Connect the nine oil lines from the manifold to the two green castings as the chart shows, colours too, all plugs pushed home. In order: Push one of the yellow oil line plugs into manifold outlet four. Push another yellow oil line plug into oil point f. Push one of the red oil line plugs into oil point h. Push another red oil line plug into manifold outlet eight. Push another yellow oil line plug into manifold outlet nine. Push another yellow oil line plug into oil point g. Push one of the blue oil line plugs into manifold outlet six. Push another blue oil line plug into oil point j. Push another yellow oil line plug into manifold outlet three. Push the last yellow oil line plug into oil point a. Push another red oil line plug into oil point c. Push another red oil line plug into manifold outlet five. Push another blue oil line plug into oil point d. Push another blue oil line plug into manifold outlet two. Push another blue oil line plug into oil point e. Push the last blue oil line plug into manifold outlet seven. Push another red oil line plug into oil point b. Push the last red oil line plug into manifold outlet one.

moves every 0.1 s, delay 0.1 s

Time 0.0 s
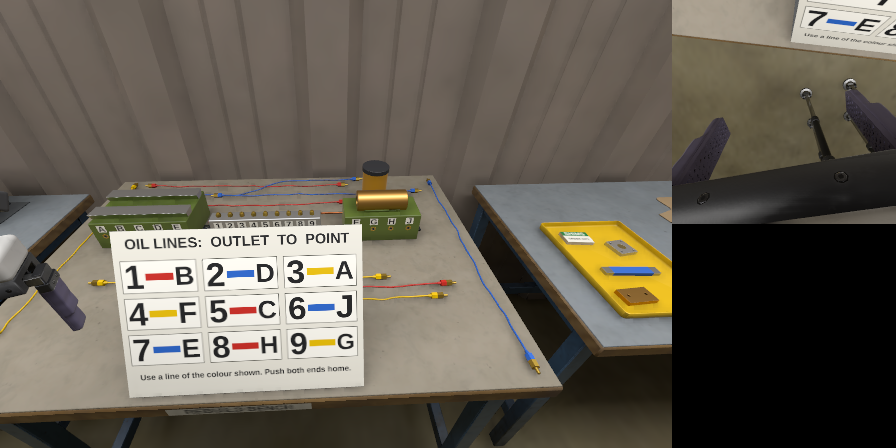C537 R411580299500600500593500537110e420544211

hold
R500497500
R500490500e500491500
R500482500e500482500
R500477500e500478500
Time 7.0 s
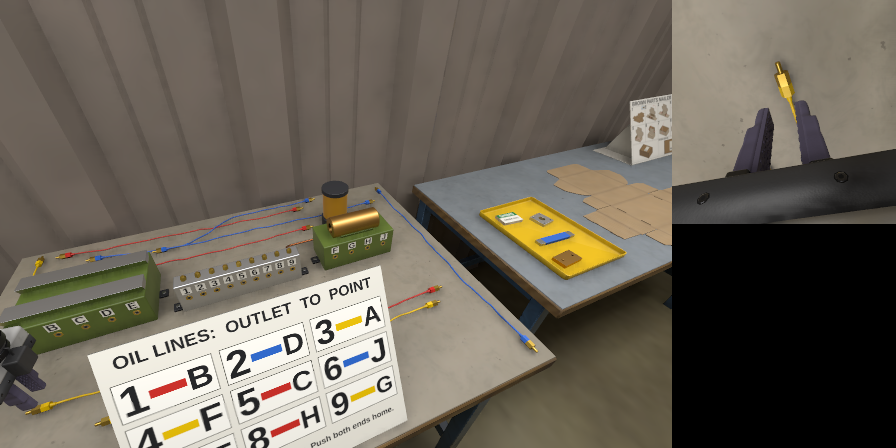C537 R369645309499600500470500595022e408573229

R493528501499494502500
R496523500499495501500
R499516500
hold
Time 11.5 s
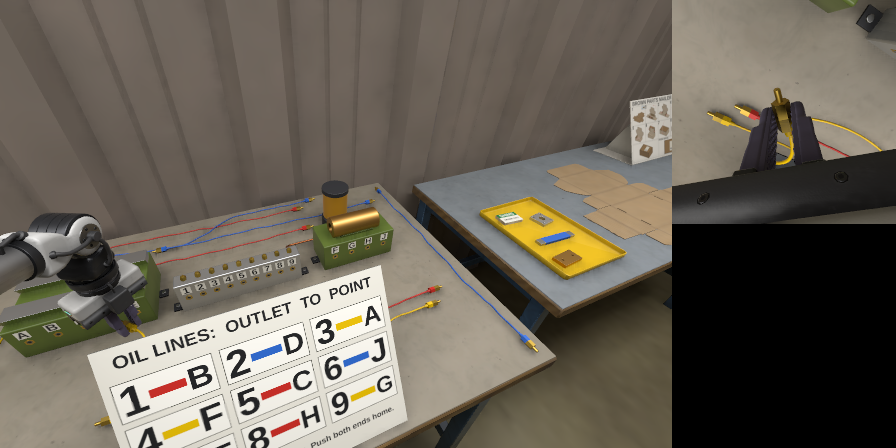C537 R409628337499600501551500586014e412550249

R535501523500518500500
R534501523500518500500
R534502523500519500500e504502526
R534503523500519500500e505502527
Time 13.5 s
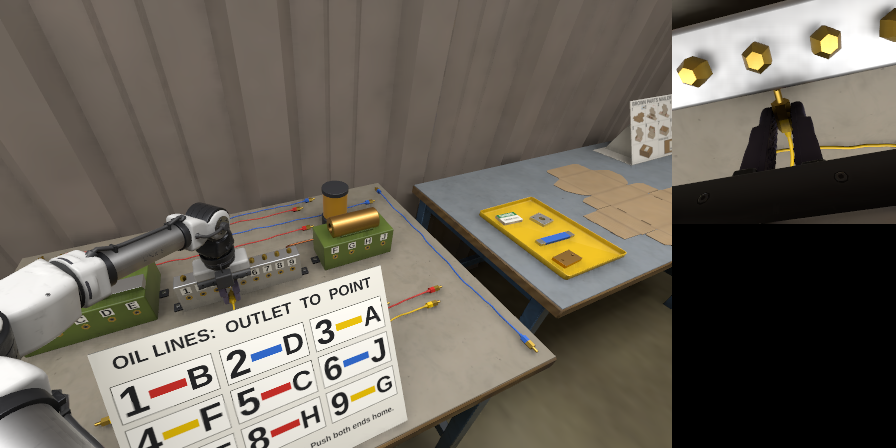C537 R443645365500600500592500539014e418564281

R499500503501501501500
R498500507
R497500509501501501500
R497501509
R496500509
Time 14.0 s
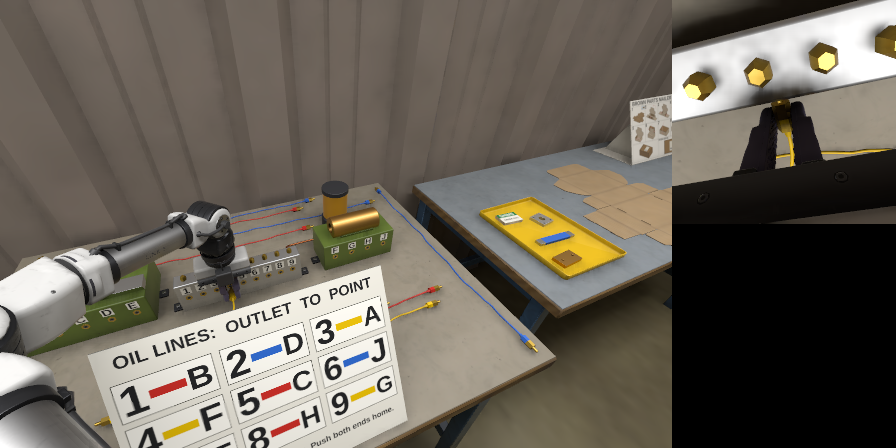C537 R442645368499600502593500537014e418565283

R496500509501500500500
R495499511
R495499512
hold
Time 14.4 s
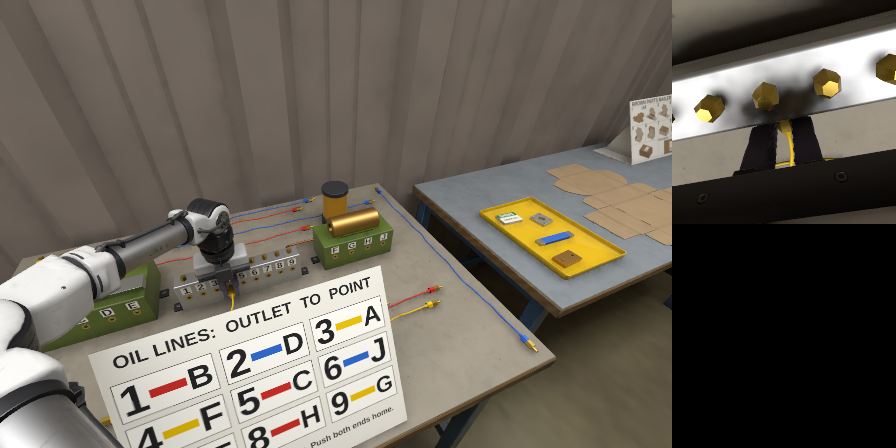C537 R441645371500600501593500537014e419567286

R498499505
R499499502e500493498
R501499498e499494497
R501499497
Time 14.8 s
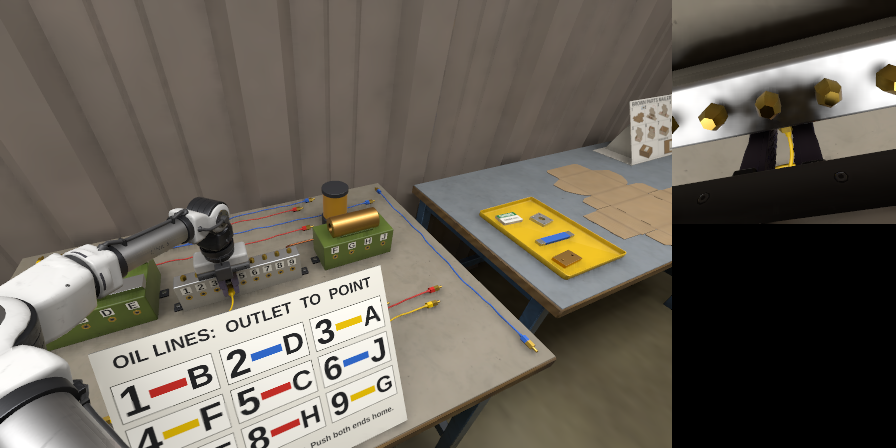C537 R441645371499600502593500537014e419565285

hold
hold
R501499499499500500510
R501499499499500500508
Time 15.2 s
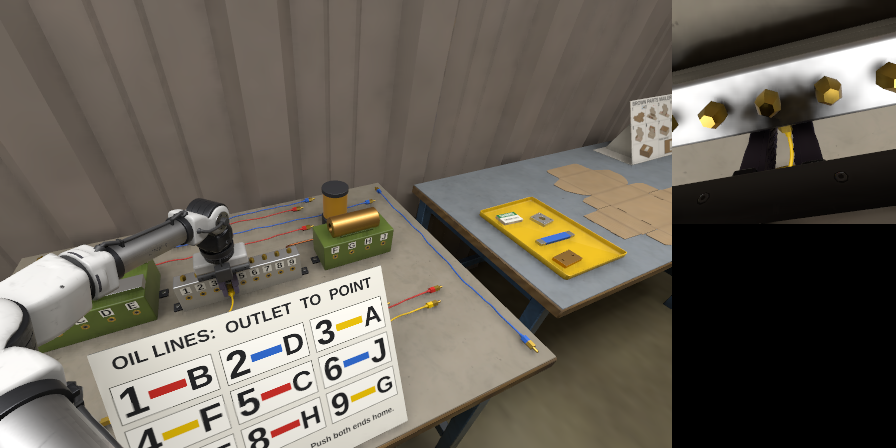C537 R441645371499600503593500537014e419565284

hold
R500499500
hold
hold
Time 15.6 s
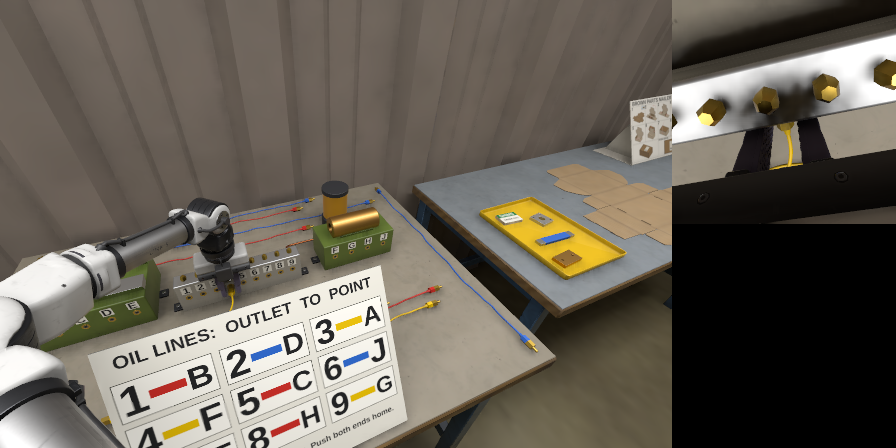C537 R441645371499600502593500537022e419565285

hold
hold
R501488498
R502475497500501500500
R505470498500505500500
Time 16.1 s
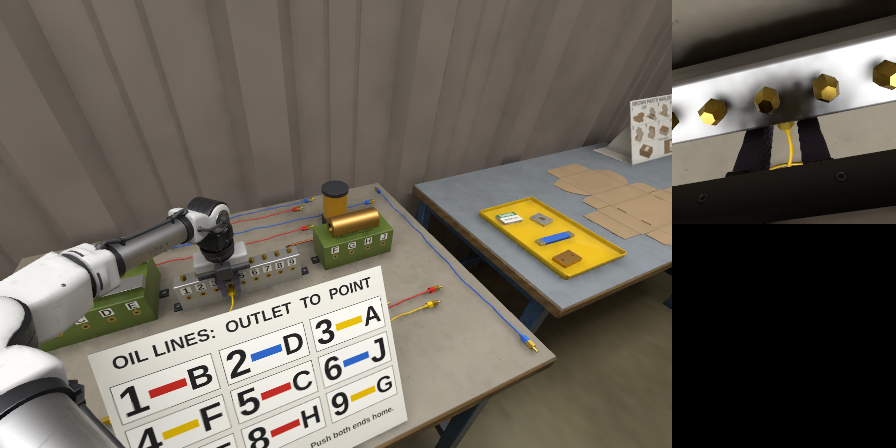C537 R441641371499600502593500537022e419563283

R510472500501510500500e503484499
R521480501501514500500
R532488500500517500500
R538494499500518500500
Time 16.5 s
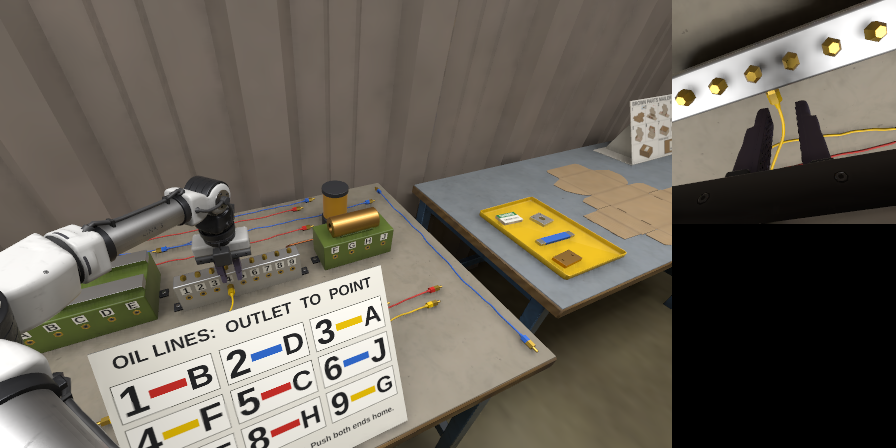C537 R448631371499600503598500521022e421558284

R539497499501518500500e506497509
R539498499501519500500e507496510
R540498499501519500500e508498512
R540499499501519500500e508501513
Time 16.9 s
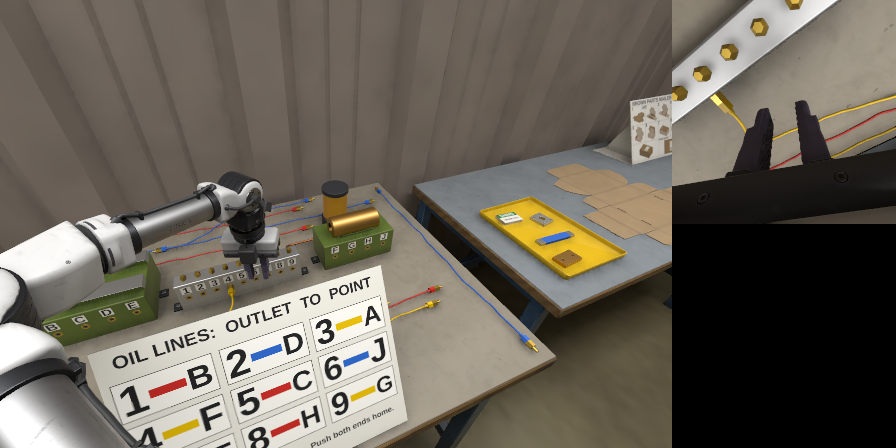C537 R465630370500600505600500493022e424557289

R540499498501519499500e508502513
R540500498501519499500e509502514
R540500498501518500500e511502516
R540500498500518500500e512503517
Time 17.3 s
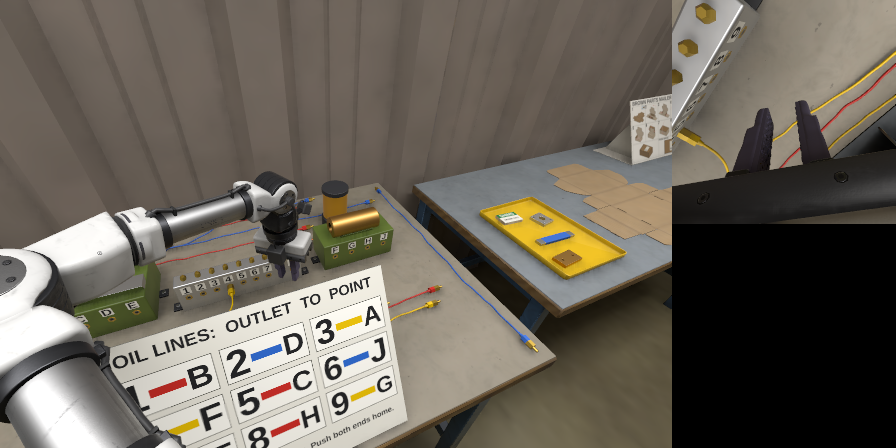C537 R482629369502600506594500465022e428558295

R539501498500519499500e513502517
R540502498501519499500
R540502498501519499500
R540503498501519499500
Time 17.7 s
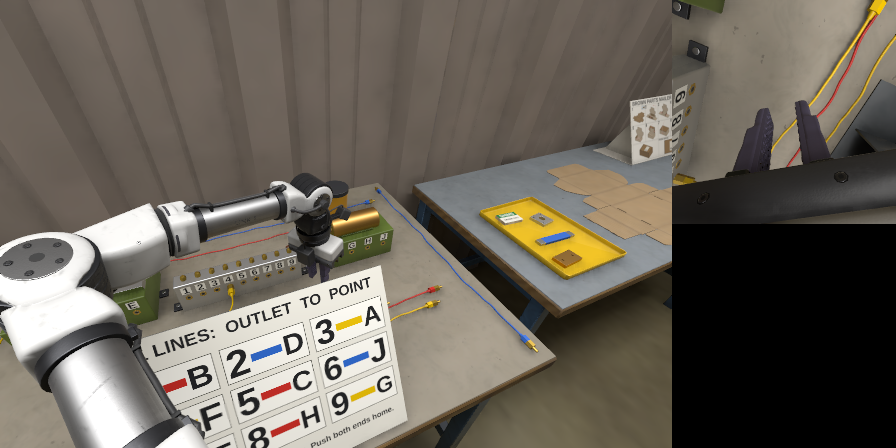C537 R500630368504600506580500440022e434559303

R539505498500518499500e518505519
R539507498500518499500
R539508498501519499500
R538512498501519499500
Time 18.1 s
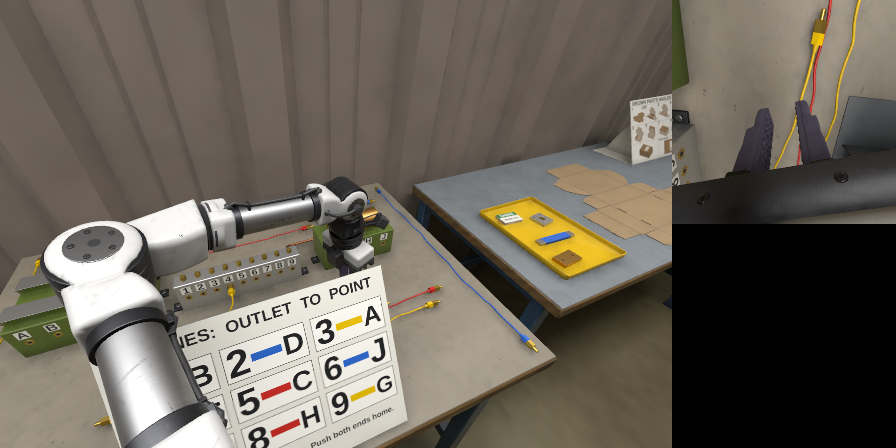C537 R517632367507600505560500420022e442563311

R535515498501517499500e520510517
R527518498500512500500
R518516499500506500500
R508510500
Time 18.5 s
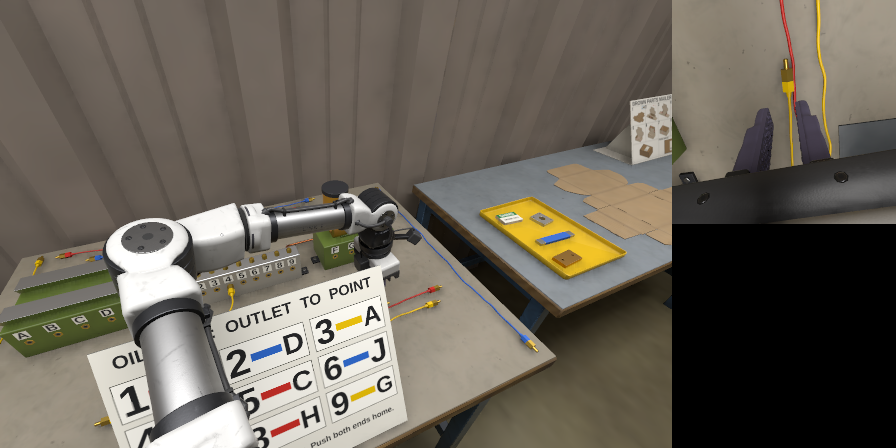C537 R530639366508600504542500409022e449567318

R502504500
hold
hold
hold
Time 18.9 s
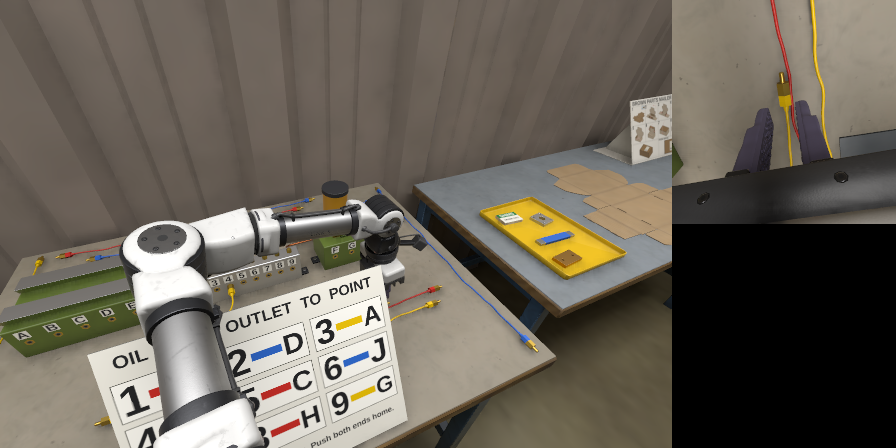C537 R532641366509600504541500409022e450568318

Re503483499
Re508469499
Re510466498
Re512468498
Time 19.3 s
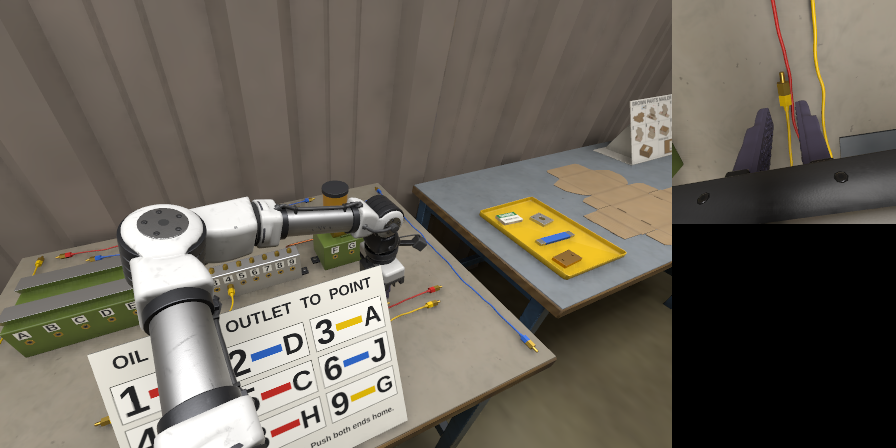C537 R531641366509600504541500409022e453558318

Re513468497
Re514470497
R500499500e510479497
hold
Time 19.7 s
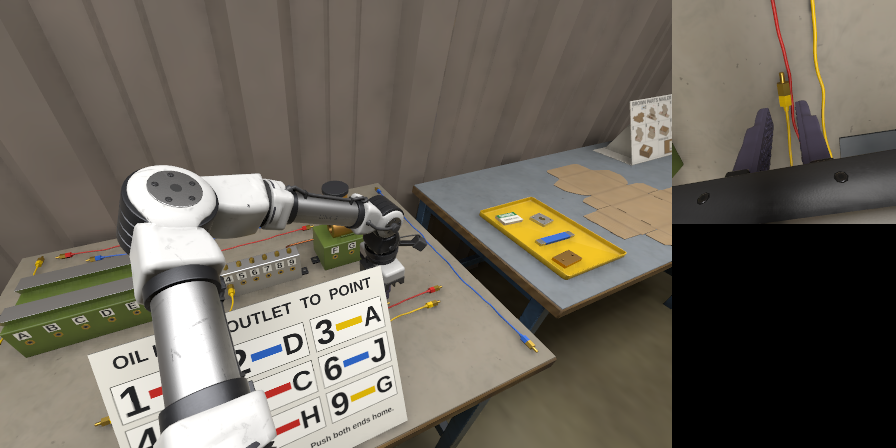C537 R531641366509600504541500409022e458546317

R500500500500501500500
R500500500
hold
hold
R501506500500501500500e497508502
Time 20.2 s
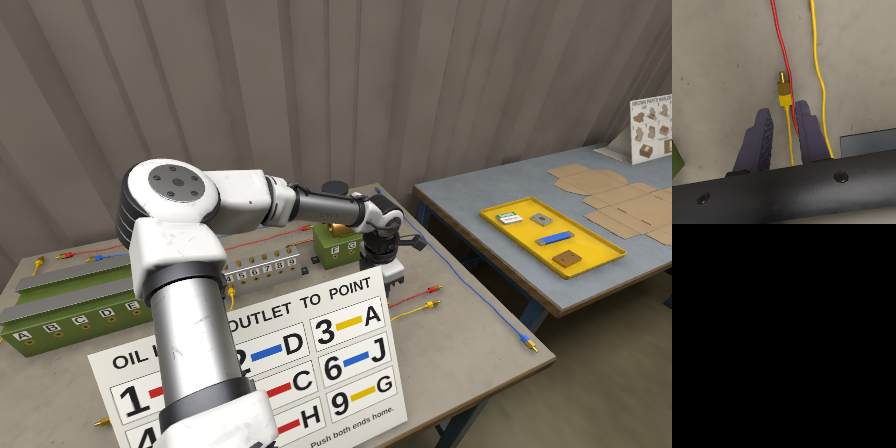C537 R531641366509600504540500409022e458546316

R501515500500503500500e494520505
R501523501500505500500e495523506
R501526501500506499500
R501523500
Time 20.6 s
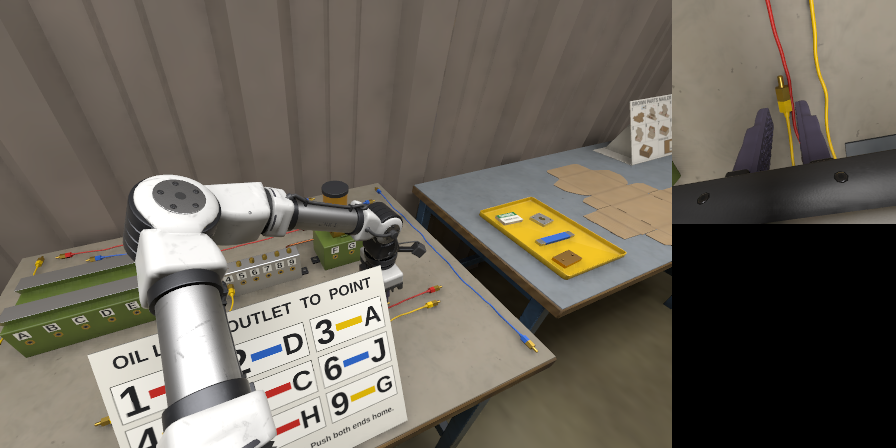C537 R532648367509599504535500406022e457555319

R501516500500502500500
R500508500
hold
hold
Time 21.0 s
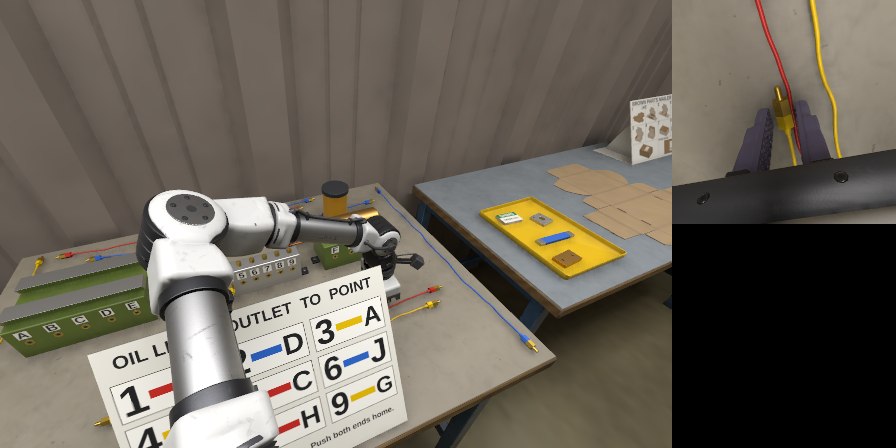C537 R532654366510599503533500405022e457558320

R500500500500500500477
hold
hold
hold
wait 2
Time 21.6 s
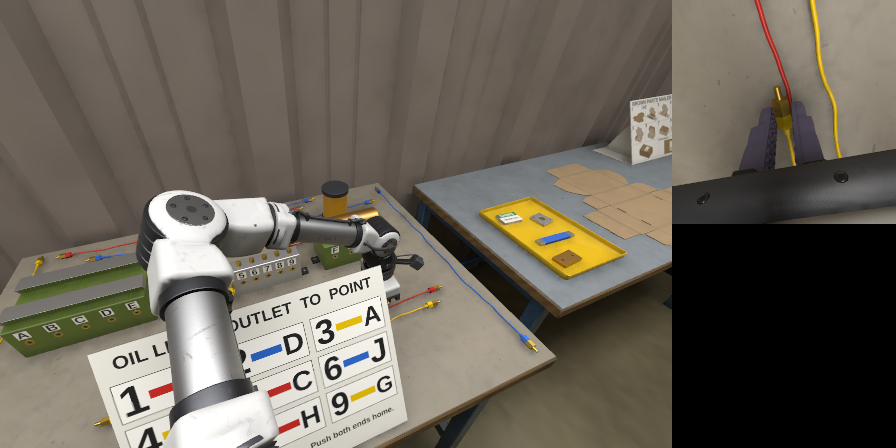C537 R532654366510599503533500405013e457558320

hold
hold
R500489500
R500479500500499500500e498486495
R499477501500495500500
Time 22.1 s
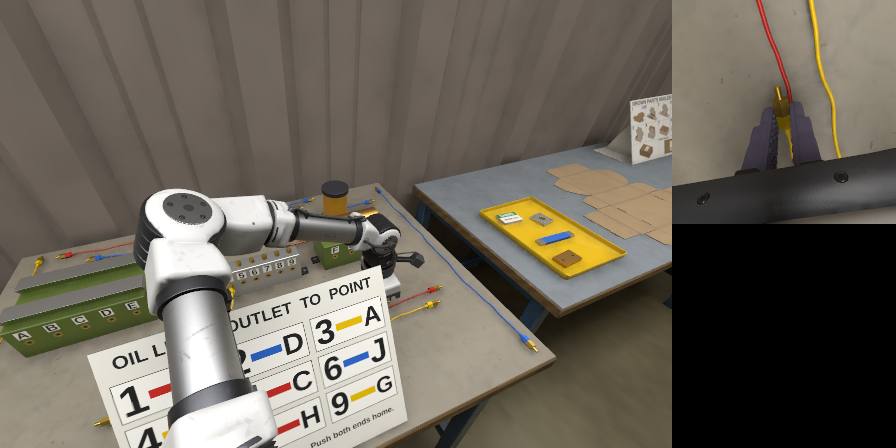C537 R532649366510599503533500406013e457555319

R499480502500491500500
R499484502500487500500e496495496
R498486502500484500500e495500497
R497488502500482500500e496499497
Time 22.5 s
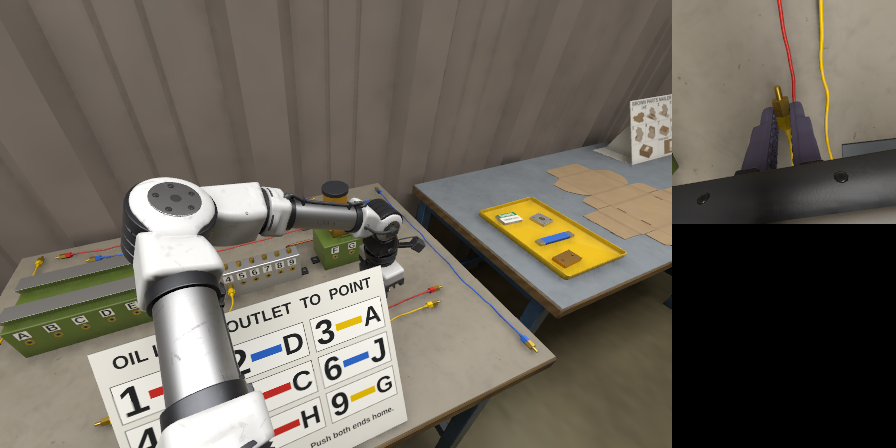C537 R531642367509599505550500413013e455552317

R497488503500481500500e496500498
R497488504500482500500e495502498
R496489505500482500500e497500498
R494490506500482500500e499496498
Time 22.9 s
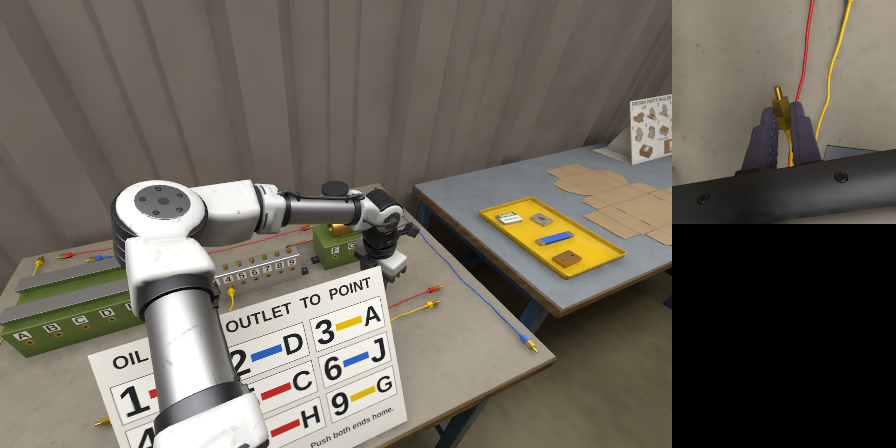C537 R530637369507599507572500430013e454552316

R494490506500482500500e497500498
R493492507500482500500e495506499
R492494508500481500500e497505500
R491495509500481500500e499498499
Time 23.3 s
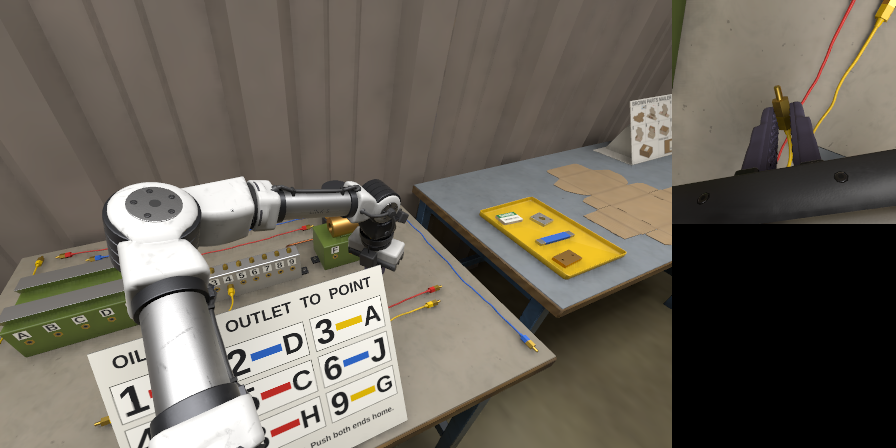C537 R527633372505599509588500453013e452553316

R490498509500482500500e501496499
R490500509500482500500
R491501510500482500500
R491502510500482501500
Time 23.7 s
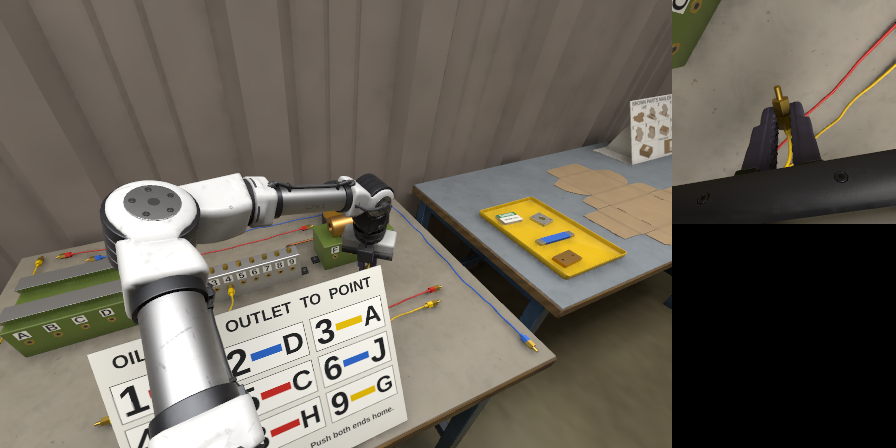C537 R523633376503599510598499479013e453552315

R491503509500482501500
R491503509501482500500e503497501
R491504509501482500500e503497501
R491504509500482500500e503498501
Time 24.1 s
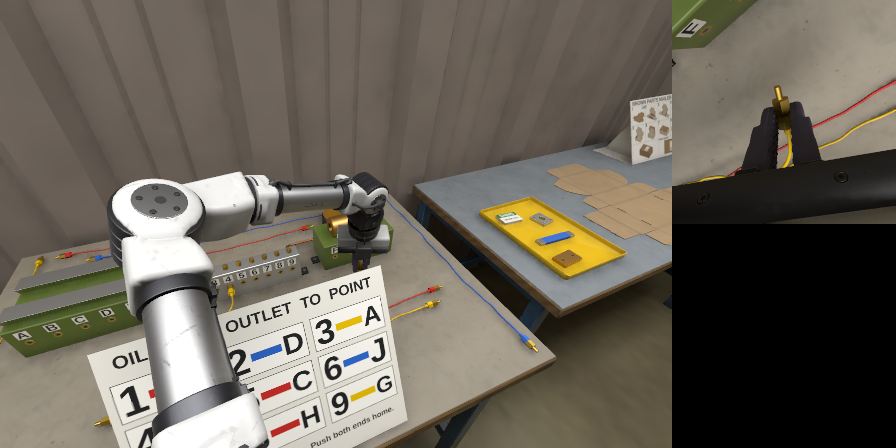C537 R519634380499599511600500507013e454552316

R491505508500482500500
R491505508500482500500
R491506509500483500500
R488508513500489500500
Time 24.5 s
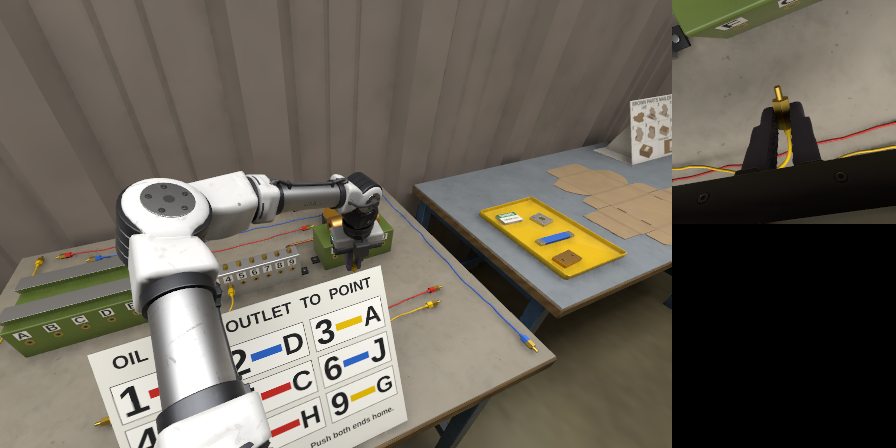C537 R515637384497599510594500533013e455553317

R484512516500495500500
R483517518e501513505
R486520518e502514505
R492514512e502511504
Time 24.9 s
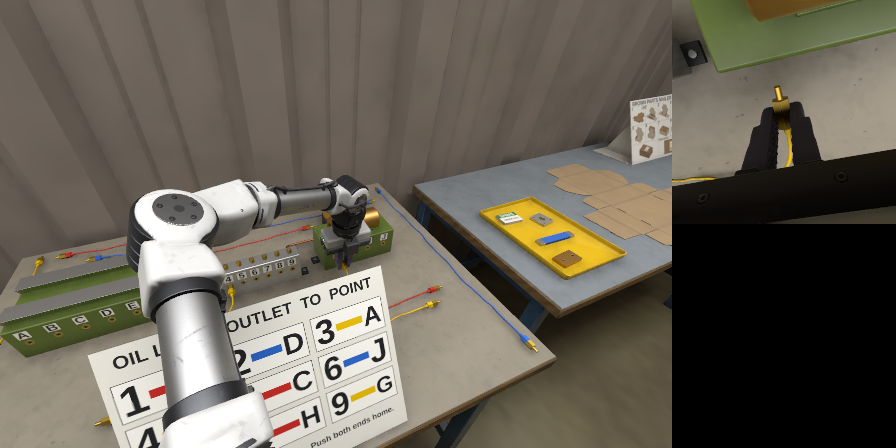C537 R508643391496600509593500537013e456558319

R497506505e501503501
hold
hold
hold
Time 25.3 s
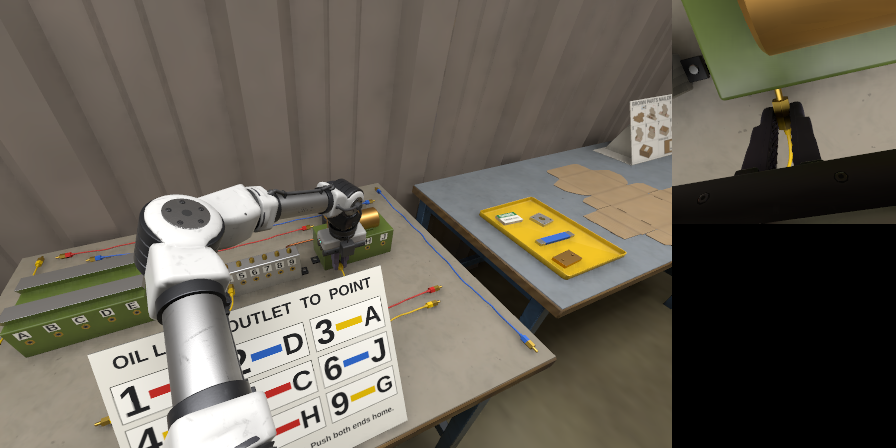C537 R507645393496599509593500537013e456559320

hold
R500500502
R500500505
R500500506501499500500
R499500505
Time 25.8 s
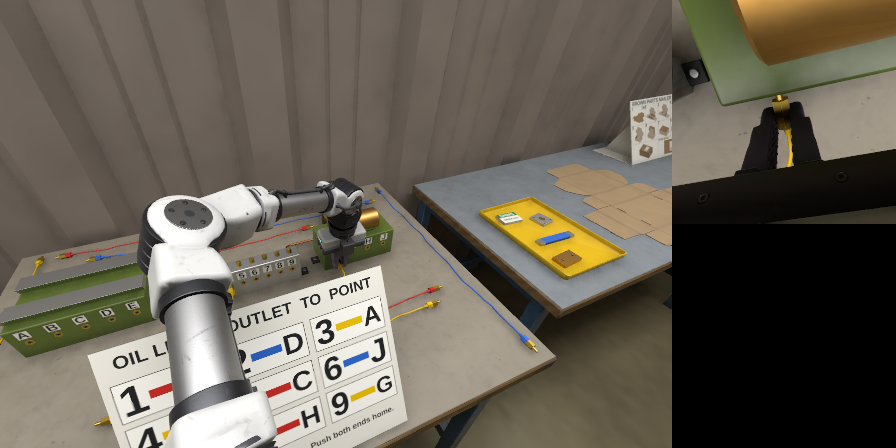C537 R507645394496599510593500538013e457560320

R498500504
R498500503
R499500503
hold
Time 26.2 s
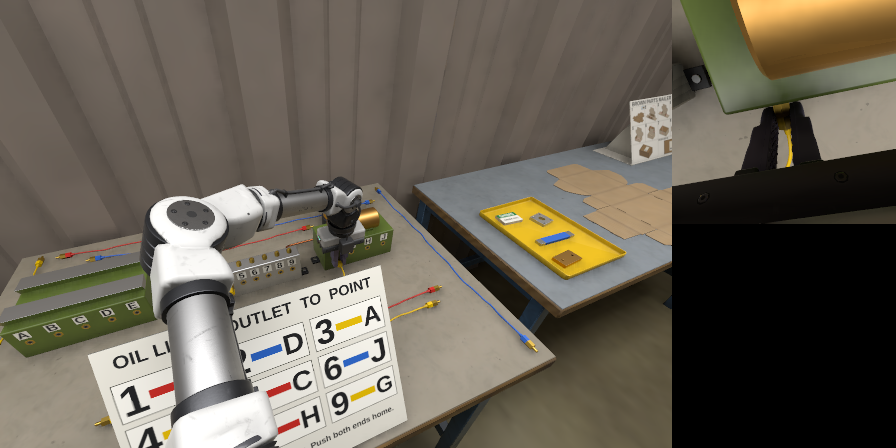C537 R507645395496599510592500538013e457560321

hold
R498500505
R497500508
R496501510
R495501512
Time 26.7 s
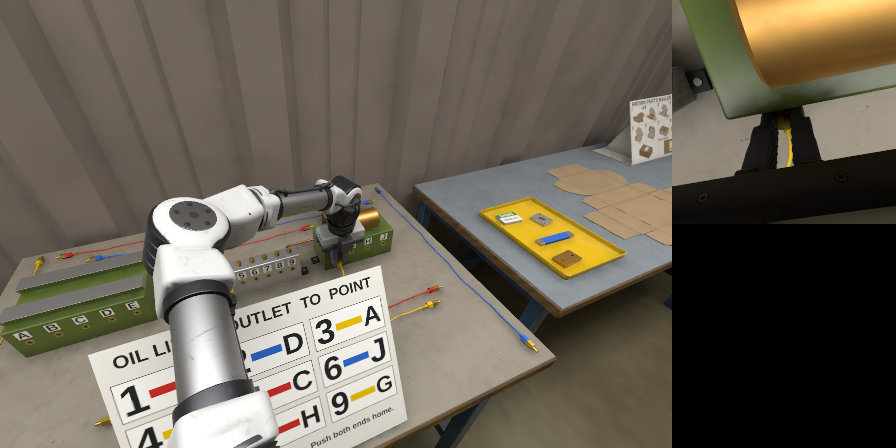C537 R506645397496600509592500538013e458562321

hold
R498501506
R499501502
R500501499
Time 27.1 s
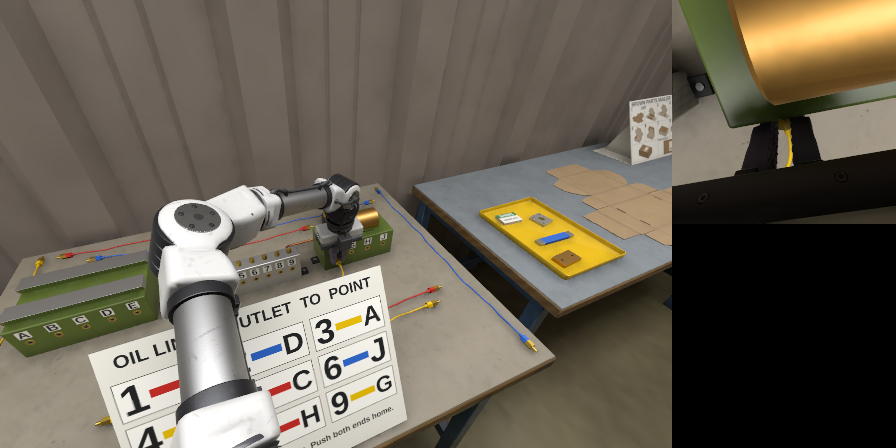C537 R506645398496600509593500538013e458562322

R501501498
hold
hold
R500500499499500500510
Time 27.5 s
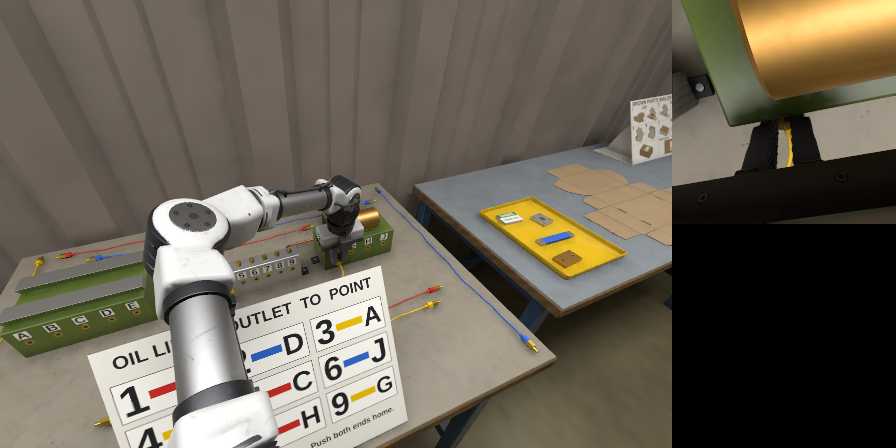C537 R506645397496599511593500538013e457561321

R500500500
hold
hold
hold
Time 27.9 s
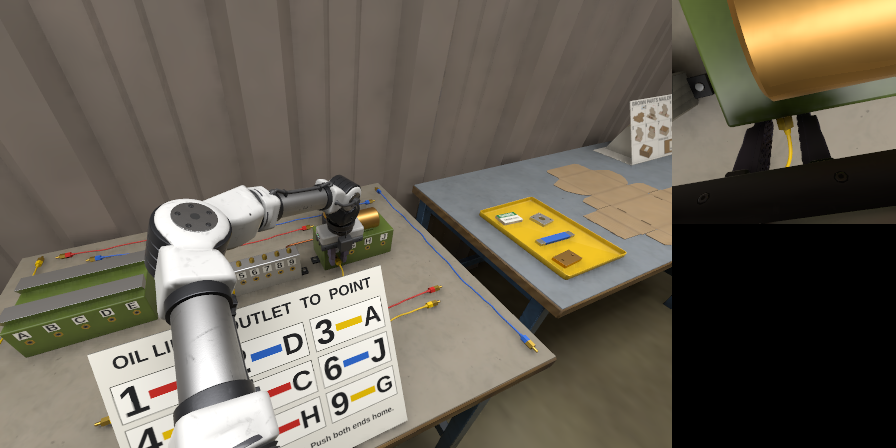C537 R506645397496599510593500538023e457562321

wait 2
R500488499
R501476498500501500500e500484496
R504470498500506500500
R508473498500512500500
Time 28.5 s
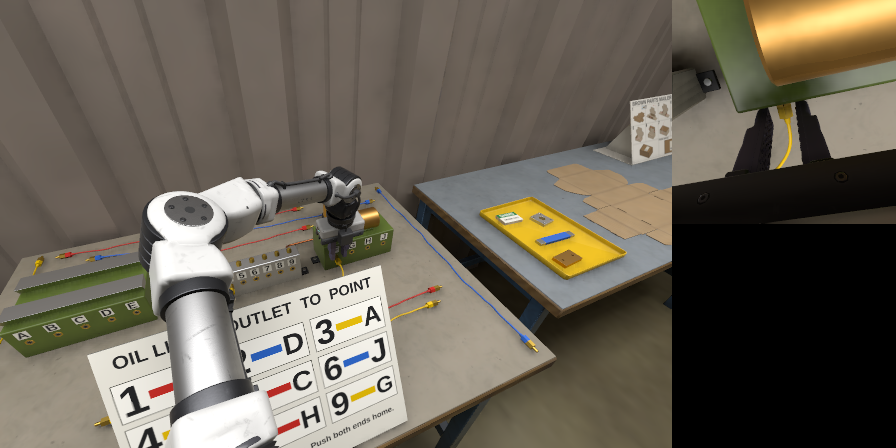C537 R507636397496599510594500534023e457557320

R515481497500516500500
R522489495500518500500
R527494493500519500500e509497504
R527496493499519500500e510497504
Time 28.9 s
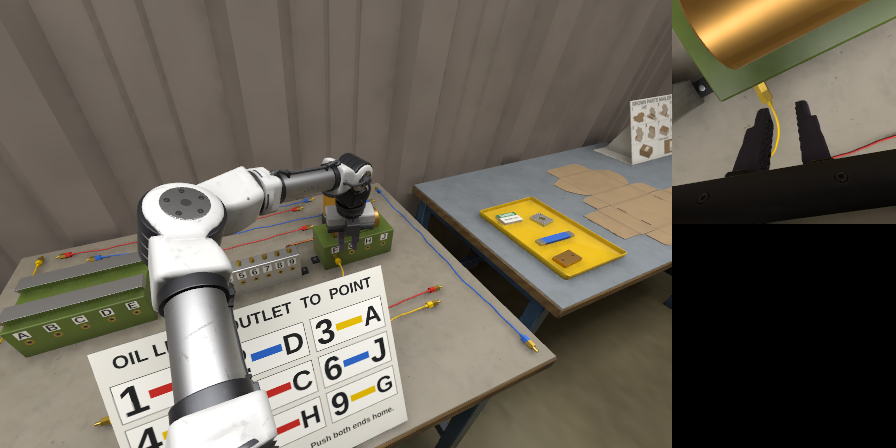C537 R517630394500599511600500505023e459555320

R527497493499519500500
R528499493500519500500
R528500492500519500500
R528499492500519500500
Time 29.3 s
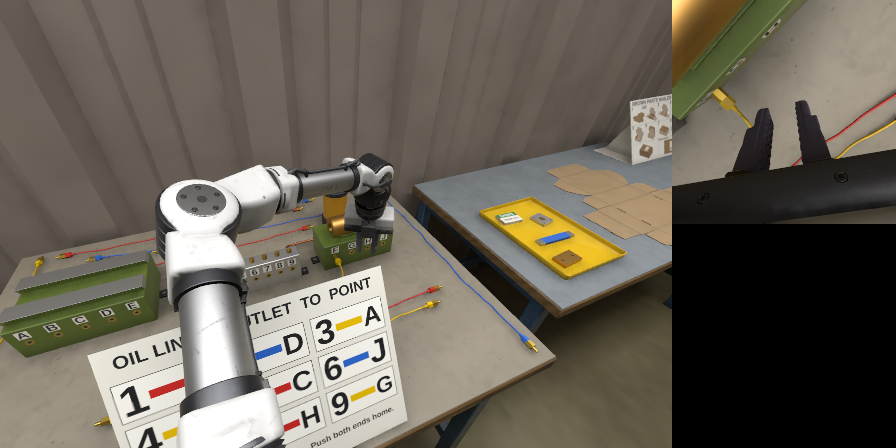C537 R528630391502599510598500480023e463556322

R528500492500519500500
R528500492500519500500e512502505
R527501492500519500500e513501505
R527501492500519500500e514503506
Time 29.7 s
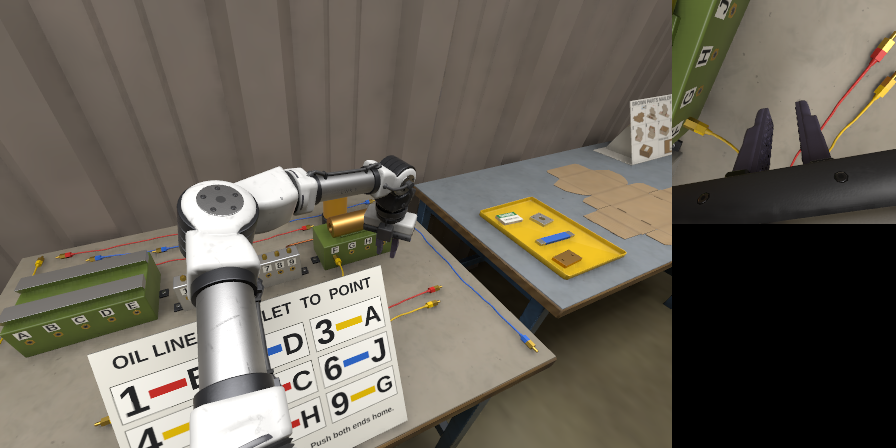C537 R540629388505599509588500453023e468557325

R528502492500519500500e514505506
R528502492500518500500e515505506
R527504492499518500500e515508506
R527505492499519500500e516508506
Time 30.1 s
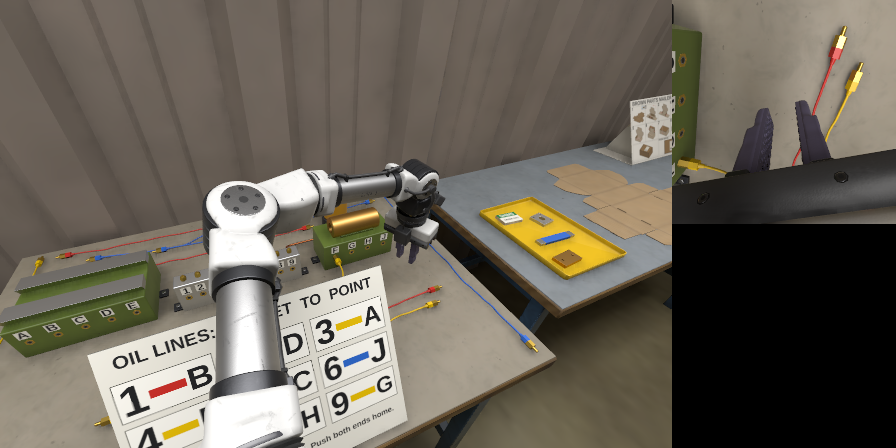C537 R552631384507599507571500430023e475560327

R526507492500519500500e516509506
R526509492500519500500e516508505
R525512492500519500500
R523514493500518500500
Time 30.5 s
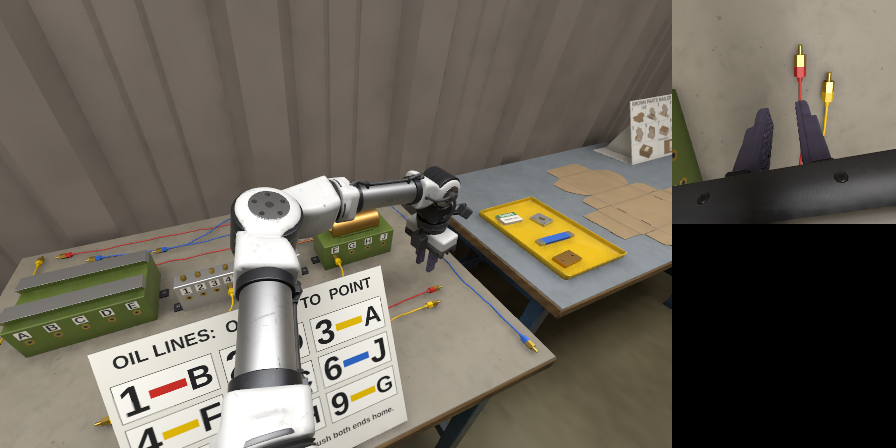C537 R563635381508600505548500412023e482564330

R518516495500512500500
R513516496500506500500
R507511498
hold
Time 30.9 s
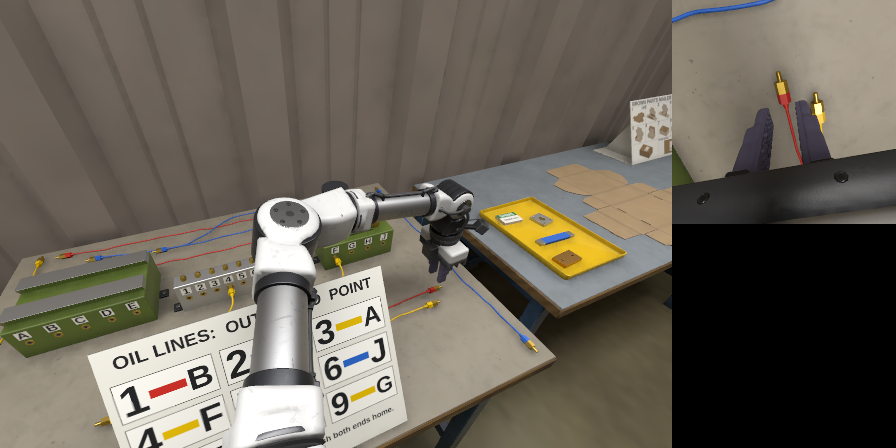C537 R569641379509600503537500407023e487568331

hold
hold
Re502491499
Re506477497
Re510469495
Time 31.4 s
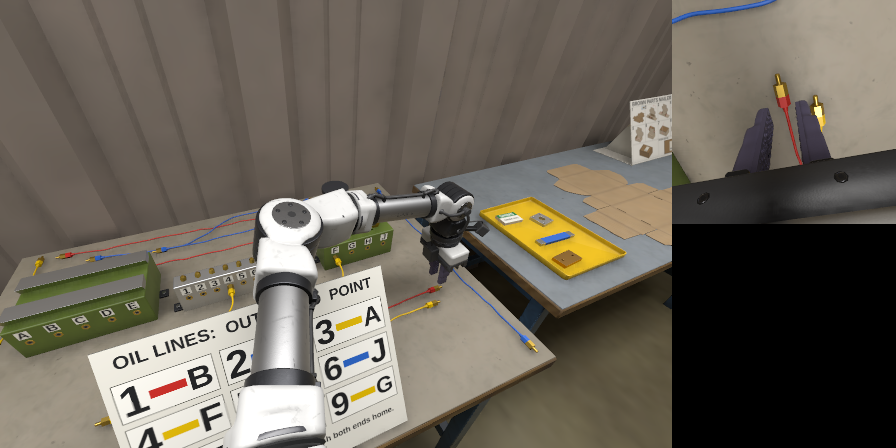C537 R569641379509600504537500407023e488564330

Re512469494
Re513471493
Re515473493
Re515475492
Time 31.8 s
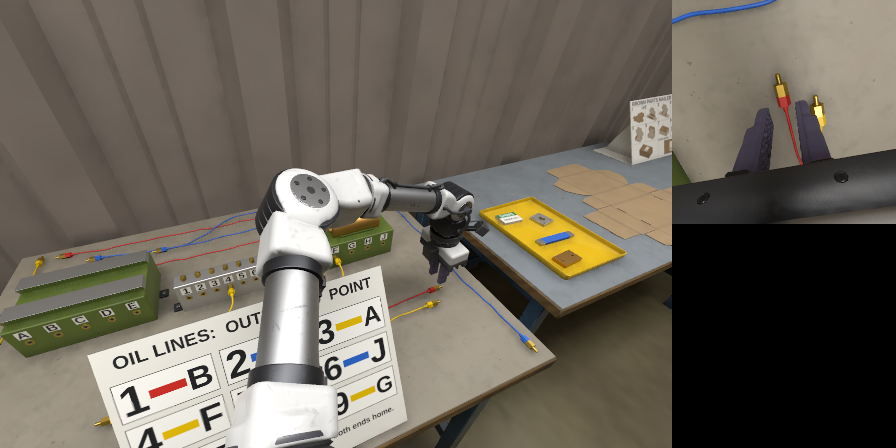C537 R569641379509600504537500407023e494551328

R500499500e511483494
Re507490496
hold
hold
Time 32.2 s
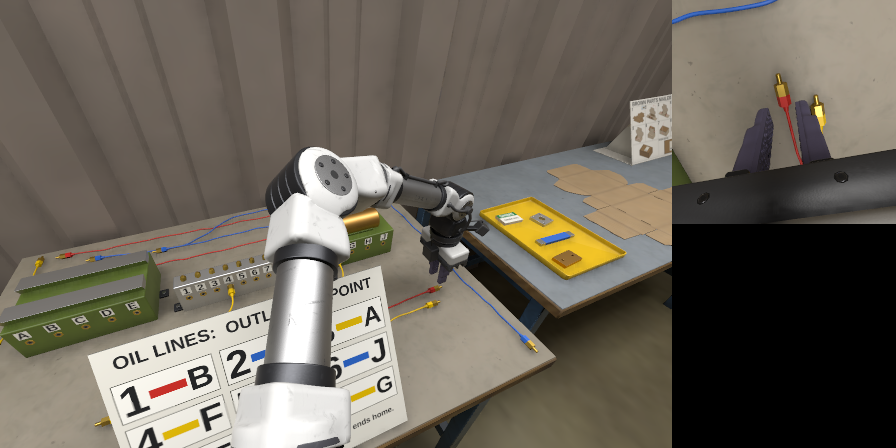C537 R569641379509600504537500407023e497547327

hold
R500509501500500499500
R501519502501500498500e493518506
R500526502e490528509
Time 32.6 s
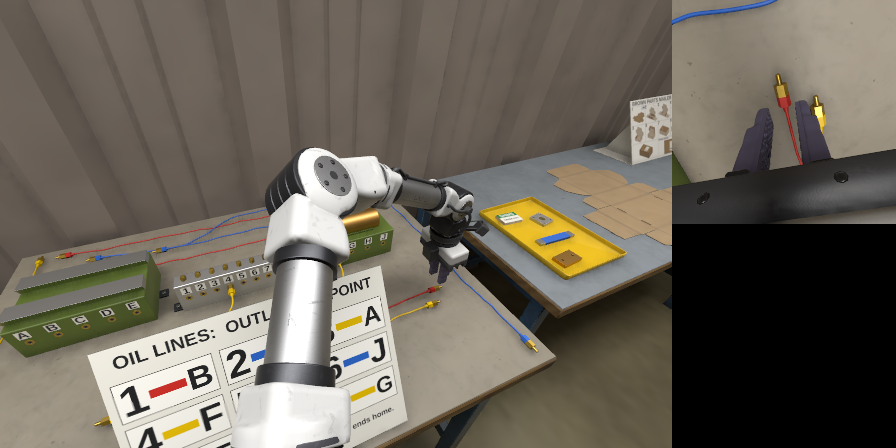C537 R569643379510599504538500407023e496551328

R500528501501500499500e492526507
R501522501
R501514500
R500507500
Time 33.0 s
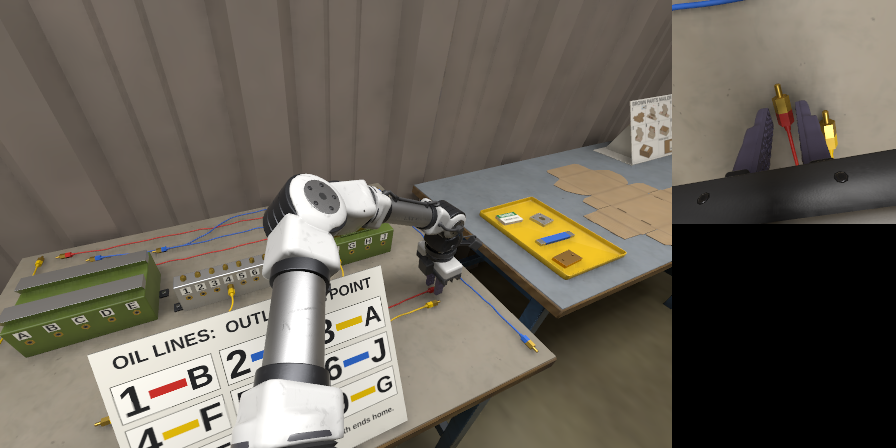C537 R569653380511599505538500407023e494559330

hold
hold
R500499500500500499477
hold
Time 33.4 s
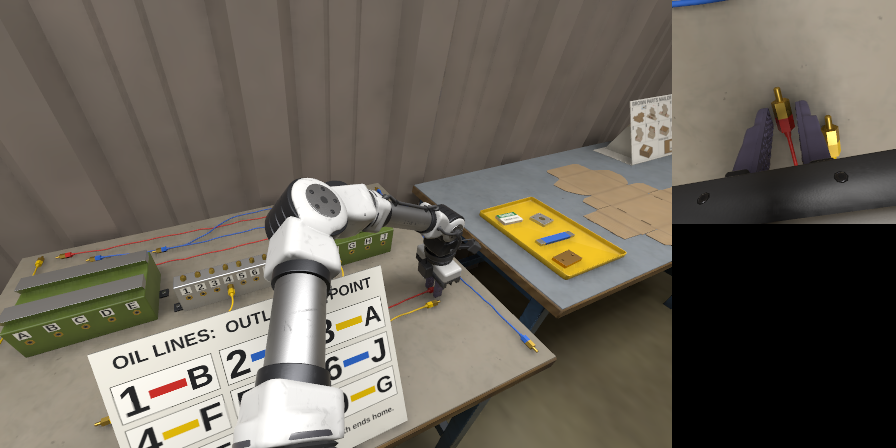C537 R569655380511599505538500407023e494559330

R500500500
R500501500
hold
hold
